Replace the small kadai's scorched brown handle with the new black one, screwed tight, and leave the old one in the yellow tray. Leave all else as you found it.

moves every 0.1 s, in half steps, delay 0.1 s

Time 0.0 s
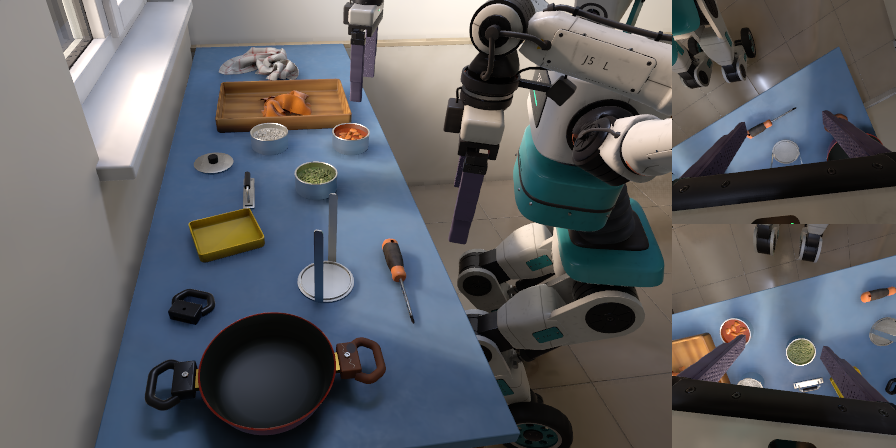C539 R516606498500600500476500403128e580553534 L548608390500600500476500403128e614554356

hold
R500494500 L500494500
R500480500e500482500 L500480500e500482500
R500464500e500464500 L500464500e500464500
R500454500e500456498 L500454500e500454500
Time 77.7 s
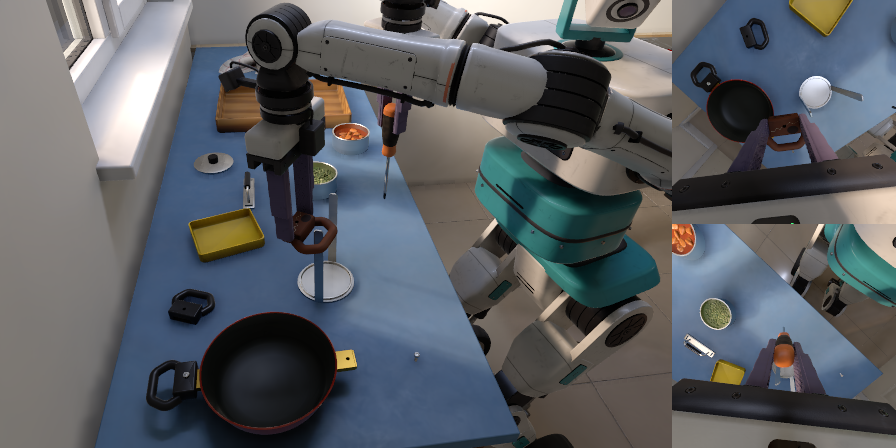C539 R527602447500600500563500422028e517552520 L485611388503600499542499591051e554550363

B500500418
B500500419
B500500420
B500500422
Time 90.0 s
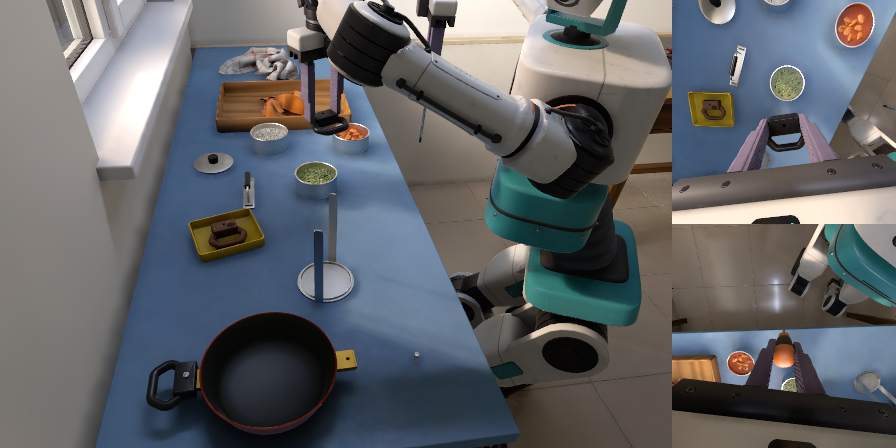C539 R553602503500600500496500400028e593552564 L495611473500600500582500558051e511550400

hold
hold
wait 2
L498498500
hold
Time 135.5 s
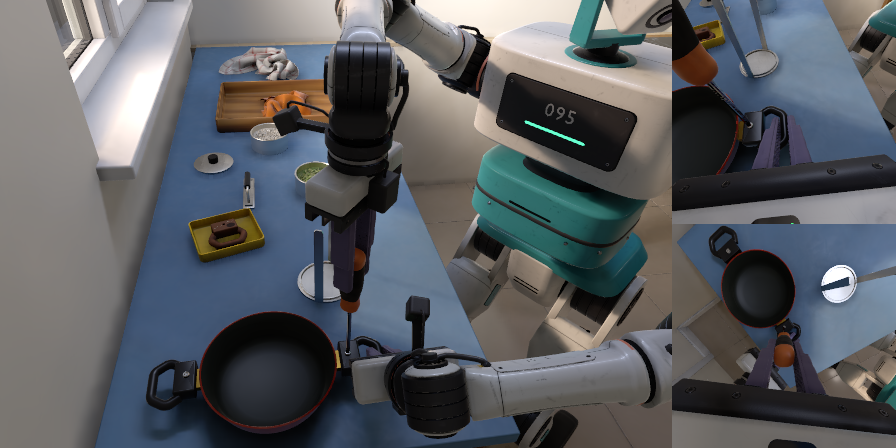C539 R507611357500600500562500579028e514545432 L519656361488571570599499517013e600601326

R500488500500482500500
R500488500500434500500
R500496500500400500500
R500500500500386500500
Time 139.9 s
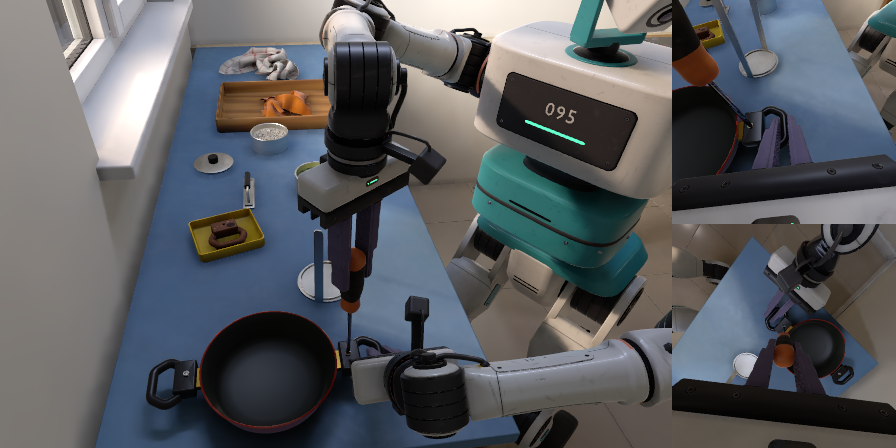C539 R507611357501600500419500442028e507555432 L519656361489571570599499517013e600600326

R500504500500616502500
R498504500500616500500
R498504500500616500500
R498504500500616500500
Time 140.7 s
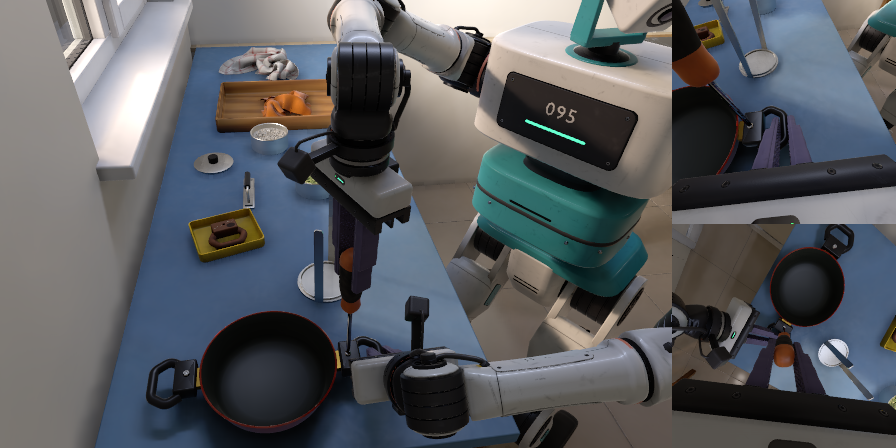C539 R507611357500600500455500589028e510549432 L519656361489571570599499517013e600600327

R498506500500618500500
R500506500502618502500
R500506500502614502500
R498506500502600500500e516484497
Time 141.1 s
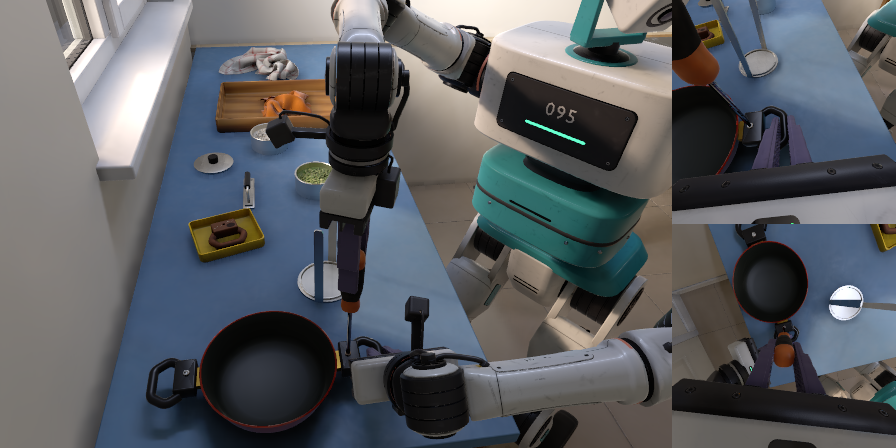C539 R507611357500600500538500593028e512547432 L519656361489571570599499516013e600600327

R498506500500578500500
R500506500500546502500
hold
hold
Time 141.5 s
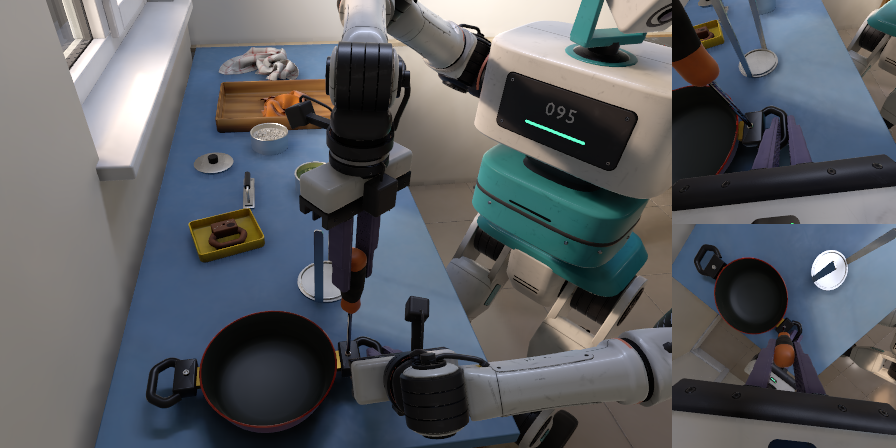C539 R507611357500600500574500567028e514544432 L519656361489571570599499516013e600600327

R498506500500504500500
R498504500
R498500500
R498496500502500500500
R498492500502478500500
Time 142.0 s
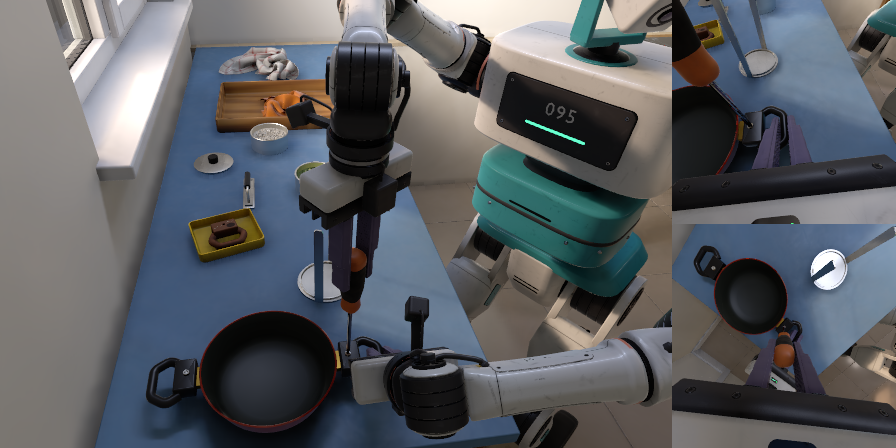C539 R507611357500600500575500566028e514544432 L519656361489571570599499516013e600600327

R500490500500450500500
R500490500500418500500
R500498500500394500500
R500500500500384500500
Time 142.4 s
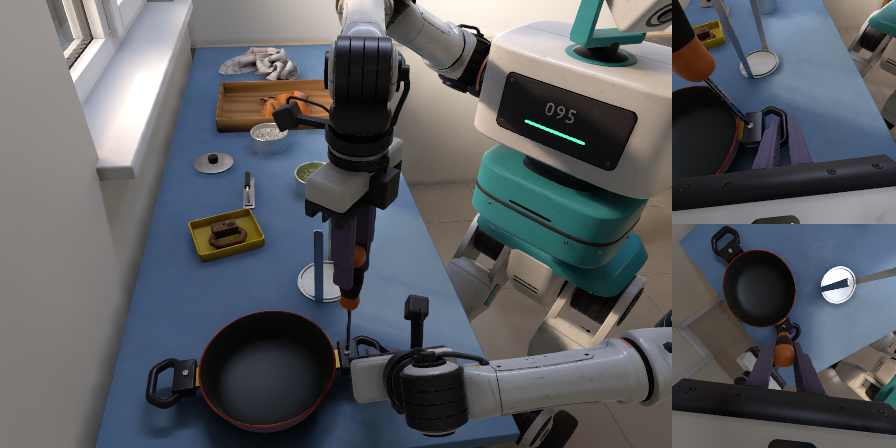C539 R507609357500600501547499589028e514545432 L519656361489571570599499517013e600600326

R500500500500382500500
R500500500500384500500
R500502498498386500500
R500500498498394500500
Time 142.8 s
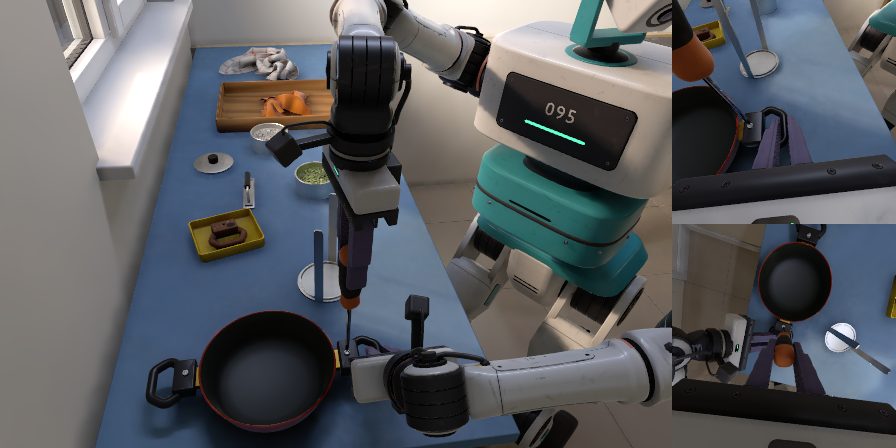C539 R507610357500600501462499592028e511548432 L519656361488571570599500517013e600600326

R500502500500408500500
R500508500502444500500
R500512500500484500500
R500510500500526500500
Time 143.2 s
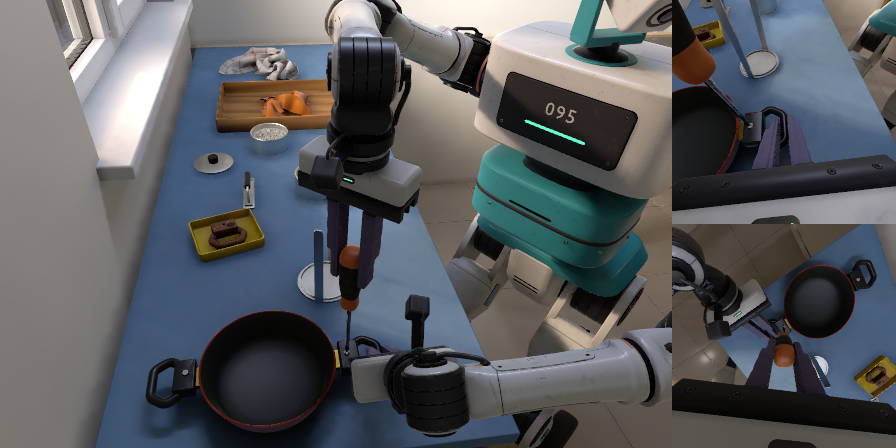C539 R507610357499600500414499551028e509551432 L519656361488571570599500517013e600600326

R500508500500558500500 L500502500500500500500
R500508498500582500500e508488500
R500506500500596500500e510484500
R500506500500604500500
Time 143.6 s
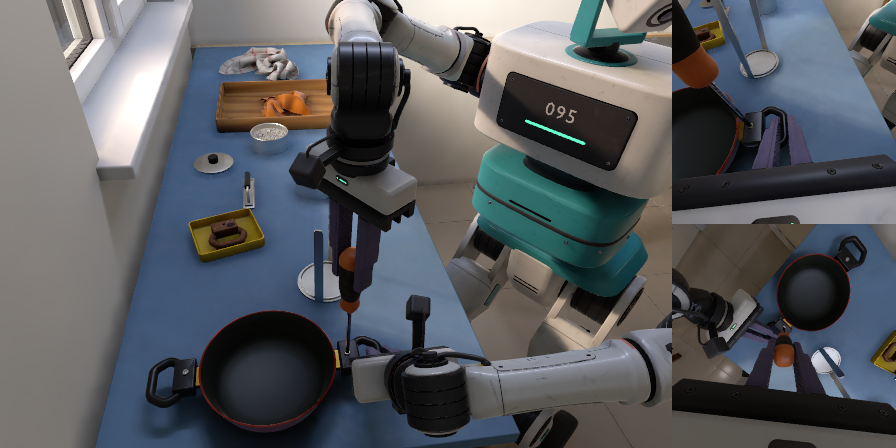C539 R507611357500600500437500578028e510550432 L519656361488571570599500516013e600600326

R500506500500606500500
R500506500500604500500
R500506500500598500500
R500506500500584500500
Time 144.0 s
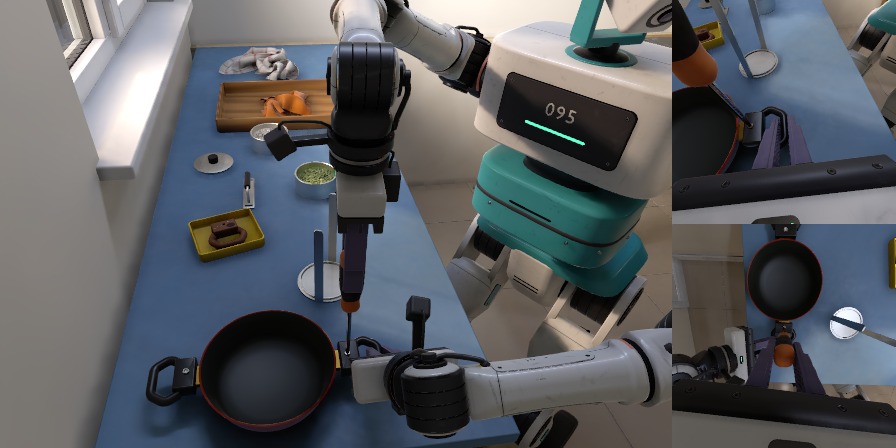C539 R507611357500600500506500600028e512547432 L519656361489571570599500516013e600600326

R500506500502568500500
R498506500502560500500
R498506500500556500500
R498506500500542500500
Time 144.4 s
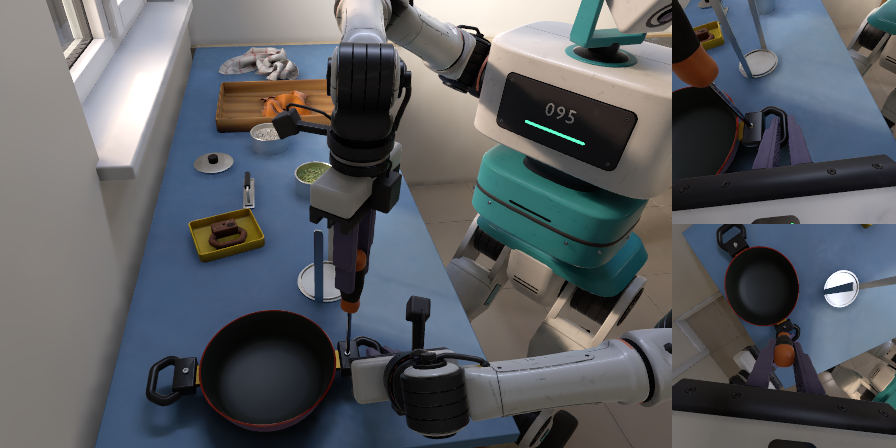C539 R507611357500600500553500585028e513546432 L519656361489571570599500516013e600600326

R500506500500526500500
R498506498
hold
R496506499500514500500
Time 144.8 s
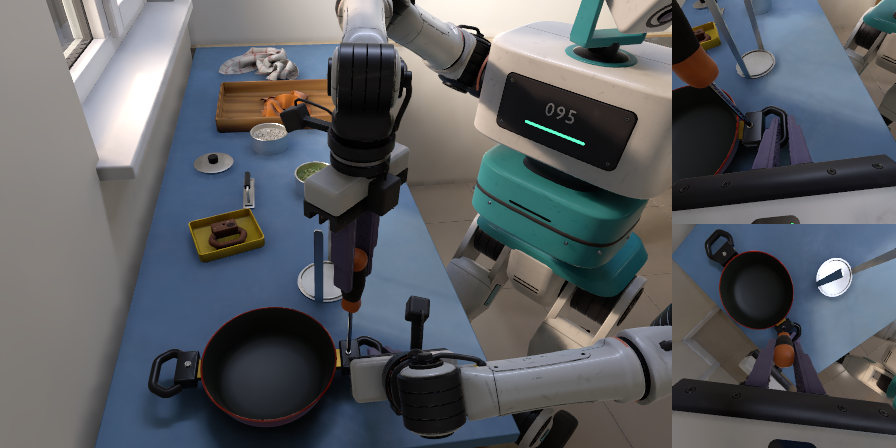C539 R507611357500600501565500576029e514545432 L519656361491571570599500513013e599600327

hold
hold
R498504500498508500500
R498502498498502500500
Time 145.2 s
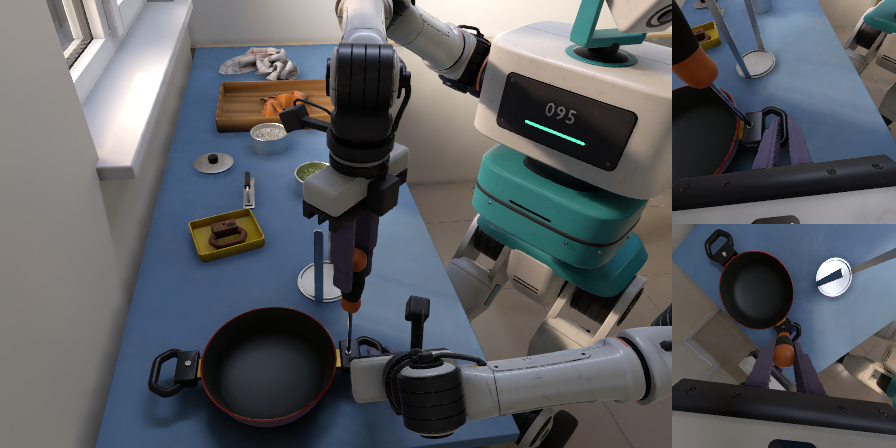C539 R507611357500600501565499576029e514545431 L519656361490571570599500513013e599600327

R498500498500494500500
R498496498500484500500 L496502501500494500517
R500492498498466500500 L498502498
R500488498498448500500
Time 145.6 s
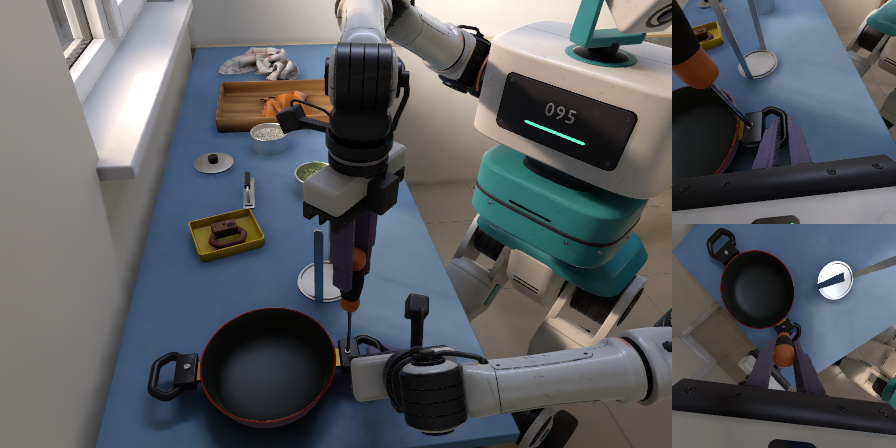C539 R507611357500600501560499580029e513546431 L519656361489571570599500516013e600600327

R500490500500424500500
R500492500500404500500 L500500498
R500494500500394500500e496504501 L501494494
R500496500500390500500 L502488489
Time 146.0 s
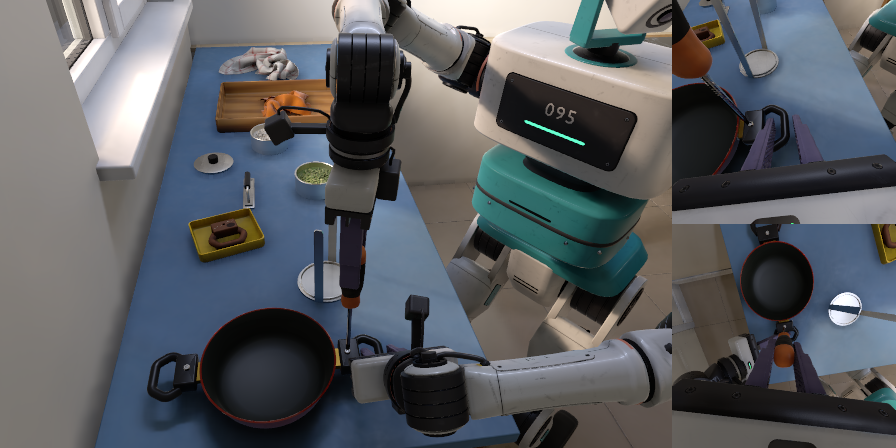C539 R507609357500600500509500600029e512547432 L519656361488571570599500517030e600600326

R500494500500388500500 L502474477502500502500
R500496500500390500500 L502458469505498503526
R500494500500390500500 L500444471509492504500
R502494500500388500500 L496434480516486507500
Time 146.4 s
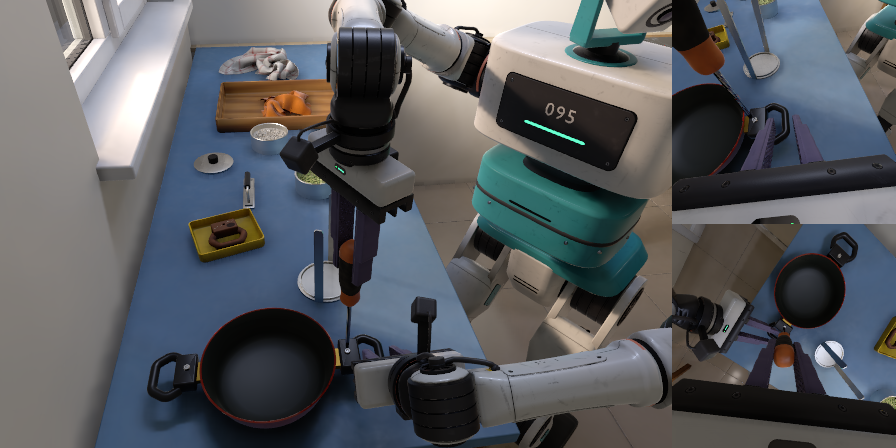C539 R507608357500600500433500574029e511549432 L519651357487569571598501518030e601598325

R500494500500388500500 L491426487521482512500
R500496500500390500500 L490422492525480513500
R500496500500390500500 L491422494527478513500
R500496500500388500500 L490422492529478513500
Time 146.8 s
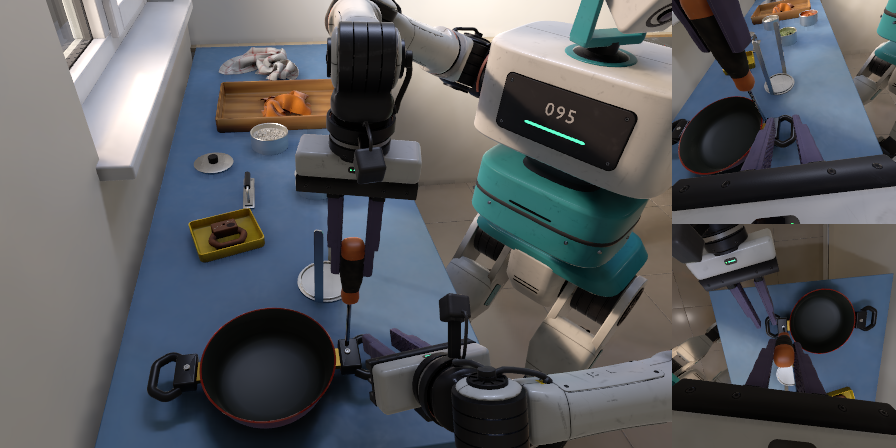C539 R507607357500600500400500499029e510551431 L518635353473557577595505530030e609597320

R500494500500388500500 L494420489529480513500
R500494500500390500500e502502498 L495420487529480513500
R502494500500390500500 L495426487529480515500
R502494500500390500500 L495434487531482514500
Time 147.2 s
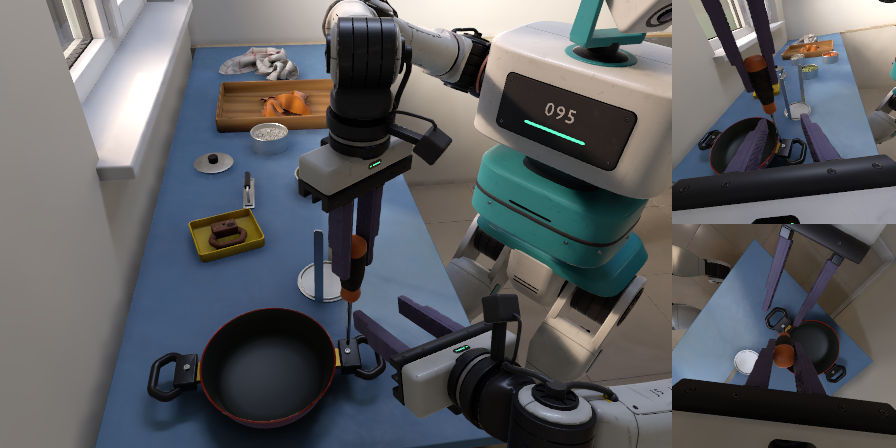C539 R507606357500600499434500425029e509553431 L516618351455537581588505546056e618600316

R500496500502388500500 L494452491531482512500
R500496500502390500500 L487474498527484513500
R502494500500396500500 L480492512522488510500
R500496500500406500500 L471502528516492507500
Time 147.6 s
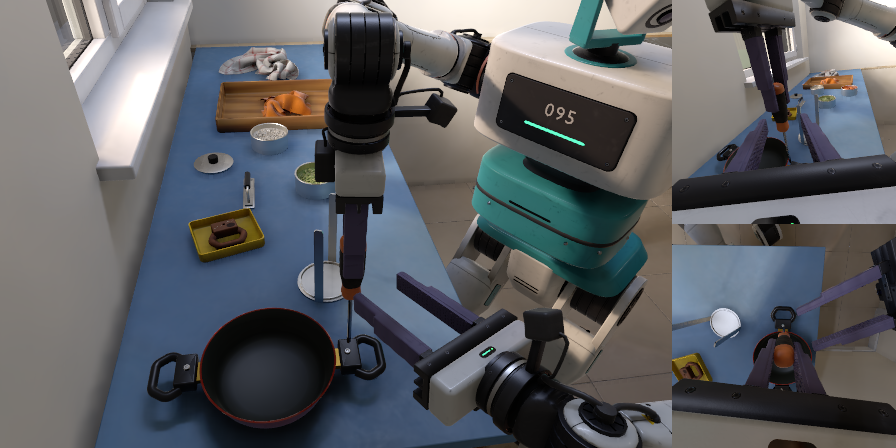C539 R507604357501600500511500401029e509555430 L514607349442515580581502559056e625606316

R500498500500430500500 L465504541509494504500
R500498500500458500500 L465504541
R500498500500480502500 L474502534e481498506
L483502520500500500460
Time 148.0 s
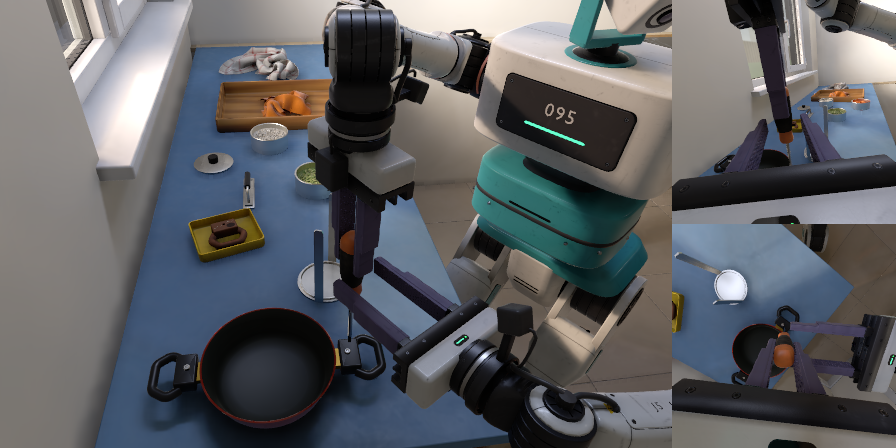C539 R507604357501600500560500420029e509555429 L507608357438506578578500562056e623611318

R500500500500498500500 L494502509500500500460
L498502502500500500460
hold
L500500498500500500460
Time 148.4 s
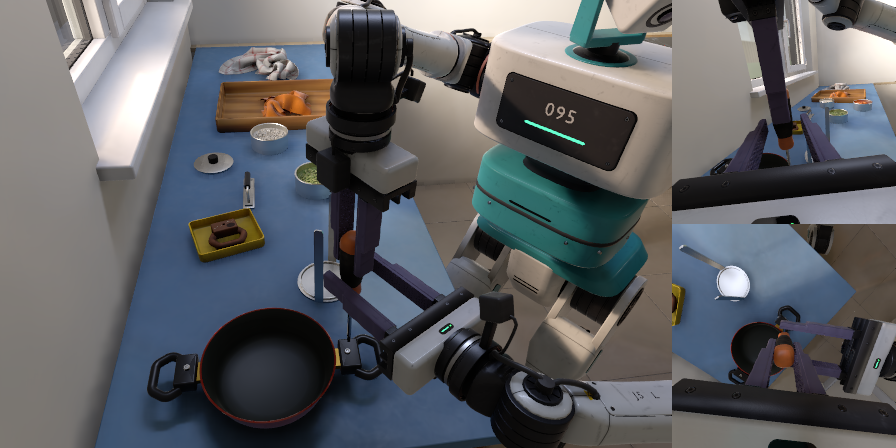C539 R507604357500600500563500422029e509555429 L505608359438506578578500562050e621610319

R500498500 L500500500500500500467
hold
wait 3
R500500500500500500535 L500500500500500500507
hold
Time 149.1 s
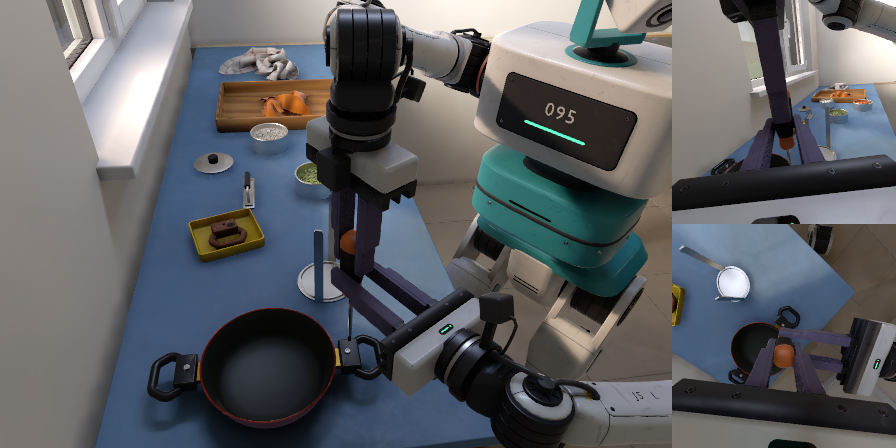C539 R507604357500600500563500422029e509555429 L505608359438506578578500562032e621611319

hold
hold
hold
hold
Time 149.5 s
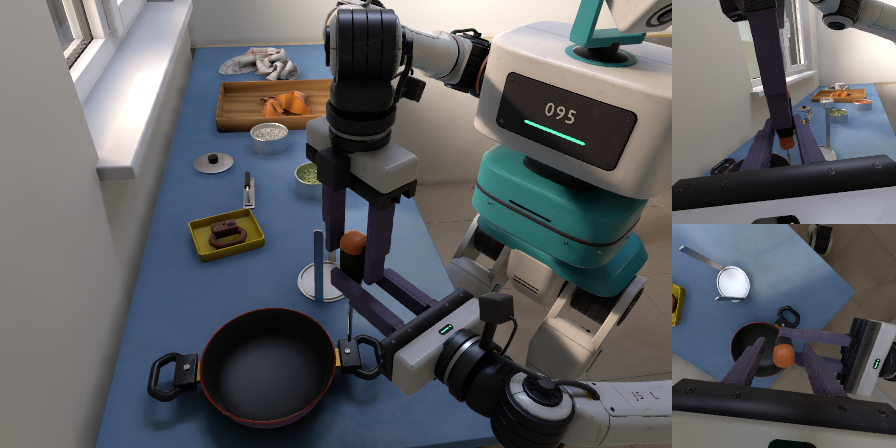C539 R507604357500600500563500422064e509555429 L505608359438506578578500562033e621611319

R505500505
R517500513
R526498528 L506496499
R533498544 L516492497
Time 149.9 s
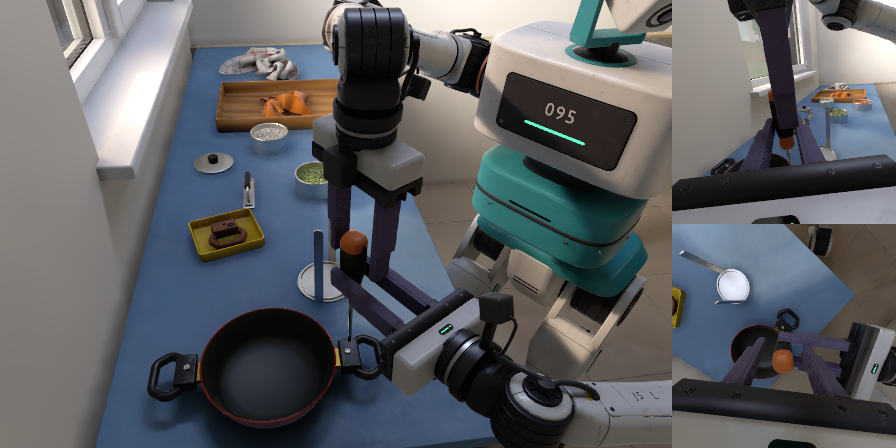C539 R509604359500600500563500422064e508555431 L505608359438506578578500562033e621611319

R521494563 L535484501493500497500
R495492576e461490573 L558476513480502494500
R468488586 L570482537467504488500
R447488594 L575498569452508483500
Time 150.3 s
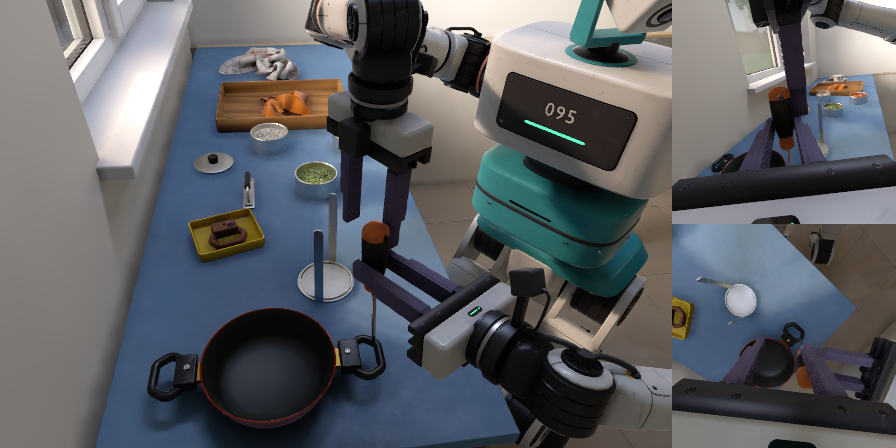C539 R512602373501600499564499423064e501553443 L514605360437517576577503564033e628607315

R433486593e473488593 L571518600443516479500
R431482587e483484591 L562544620436520476507
R450484577e488496574 L544550608438516475507
R463490558 L537556603438516474500
